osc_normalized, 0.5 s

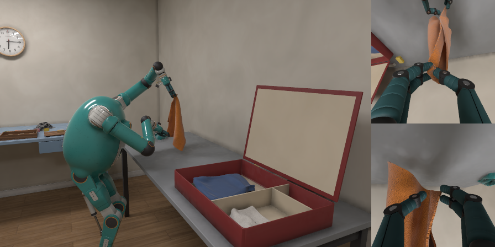R 421 209 143, 59 56 -58, -69 72 0, 26, tips 0 -22 145, 12 22 146, -12 21 147. L 476 192 441, 47 -3 -88, -2 100 -4, 0, tips 0 7 143, 12 -7 144, -12 -8 145. Base. Camera 460 -1800 608, 5 98 -18, 100 -5 0

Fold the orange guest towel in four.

[0.000, 0.000, 0.000, 0.000, 0.000, 0.000, 0.74, 0.000, 0.027, 0.000, 0.000, -0.027, 0.000, 0.000, -0.034, -0.001, 0.000, 0.000, 0.000, 0.000, 0.000, 0.000, 0.99, 0.000, 0.000, 0.000, 0.000, 0.000, 0.000, 0.000, 0.000, 0.000, 0.000, 0.000, 0.000]
